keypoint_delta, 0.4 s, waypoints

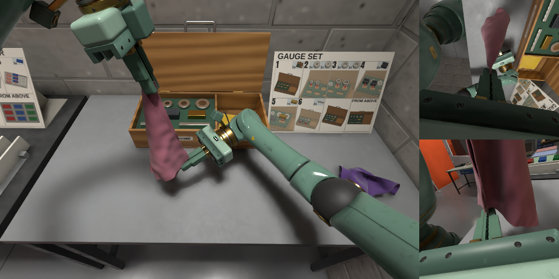R -67 451 290, -83 19 -53, -54 1 84, 2. L -103 202 292, 25 97 -5, 18 0 98, 2. Base. Head 0 50. Camera 603, 0 77 64, 100 0 0

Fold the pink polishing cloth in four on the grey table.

R535473498499532515505533509 L490502501512496504516497512
